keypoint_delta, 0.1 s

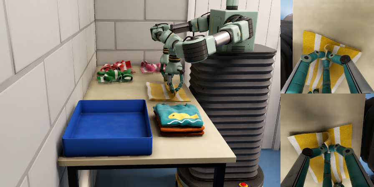R 163 449 1648, 0 100 0, 77 0 -64, 5, tips 0 -8 146, 9 6 145, -11 7 146. L 176 450 1435, 0 100 0, -64 0 -77, 5, tips 0 5 146, 10 -9 146, -10 -9 145. Base. Camera 506, 0 31 95, 100 -1 0

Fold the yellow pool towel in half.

R510513502473500523527500479t500532476i465478465m538478464 L510513500477500470524501527t500468474i463524464m533522468
